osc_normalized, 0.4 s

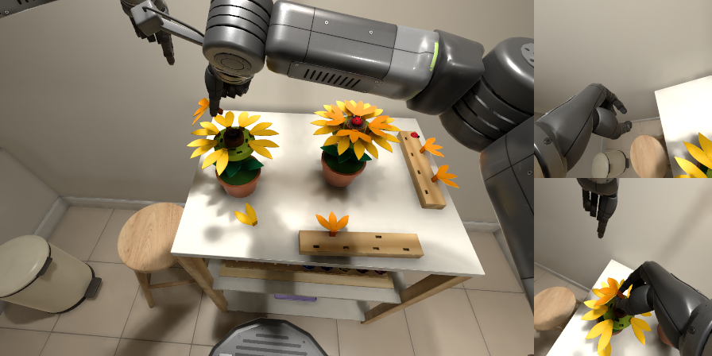R 492 142 1063, 1 30 -95, 100 6 3, 2, tips 15 34 125, 16 58 125, 6 43 72, -10 41 64, -21 40 58. L 622 264 1093, 0 0 -100, -94 -35 0, 8, tips 15 -31 125, 16 -63 126, 7 -44 74, -10 -41 66, -21 -39 59. Base. Head 5 49. Camera 97 8 1359, 61 5 -79, 8 -100 0

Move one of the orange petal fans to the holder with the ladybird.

[-0.304, -0.204, 0.355, -0.001, 0.013, -0.014, 0.99, 0.000, 0.000, 0.000, 0.000, 0.000, 0.000, 0.000, 0.000, 0.000, 0.000, 0.000, 0.000, 0.000, 0.000, 0.000, 0.000, 0.000, 0.000, 0.000, 0.000, 0.000, 0.85, 0.000, 0.000, 0.000, 0.000, 0.000, 0.000, 0.000, 0.000, 0.000, 0.000, 0.000, 0.000, 0.000, 0.000, 0.000, 0.000, 0.000, 0.000, 0.000, 0.000]
